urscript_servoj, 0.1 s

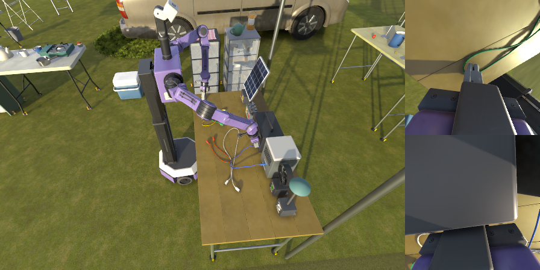R joints 100 60 41 77 -71 -40 29, 567 -477 53, 33 -3 -94, -7 -100 0, 12. L joints 113 22 15 124 -35 -6 -6, 285 142 18, -18 -37 -91, -50 -76 41, 2. Torso joints 820. Base. Camera 117 -1278 1154, 6 66 -75, 99 -15 -4
servoj([1.7453, 1.0509, 0.7198, 1.3474, -1.2390, -0.6981, 0.5122]) # right
rq_move(222) # right
servoj([1.9720, 0.3898, 0.2582, 2.1686, -0.6068, -0.1121, -0.1060]) # left
rq_move(251) # left
set_torso([0.820])
set_base([0.000, 0.000, 0.0000])

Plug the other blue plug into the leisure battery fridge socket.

servoj([1.7462, 1.0502, 0.7072, 1.3549, -1.3096, -0.6176, 0.5379]) # right
rq_move(255) # right
servoj([1.9639, 0.3956, 0.2676, 2.1518, -0.6001, -0.1340, -0.1024]) # left
rq_move(239) # left
set_base([0.000, 0.000, 0.0003])
